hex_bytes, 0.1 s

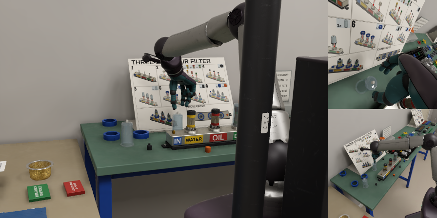R 62 292 1296, 1 100 -1, 58 0 82, 50, tips 15 14 124, 24 80 125, 6 80 125, -10 40 66, -22 39 59. Base. Camera 409, 0 23 97, 100 -2 0

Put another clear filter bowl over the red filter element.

80080080080080080079C800800800800800800800800800800800800800800800800800800
